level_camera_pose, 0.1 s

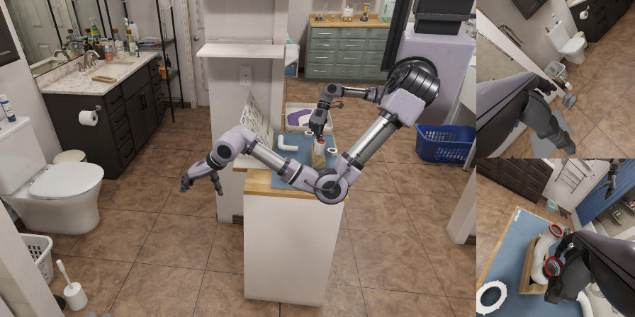R 406 787 1436, -1 100 0, -52 0 -86, 22, tips 15 20 108, 23 71 109, 5 44 65, -12 42 57, -28 39 52. L -124 655 837, 0 100 0, 92 0 -38, 96, tips 15 12 123, 26 -105 124, 5 -106 125, -16 -106 122, -40 -102 103. Base. Camera 919, -1 54 84, 100 2 0
R601697609499600500448500414022t500500500i500500500m500500500r500500500l500500500 L469664459500600500592500462096t500500500i500500500m500500500r500500500l500500500 B500500500

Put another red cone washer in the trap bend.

R601699609499600501448500415007t501505499i500496499m500500501r500499501
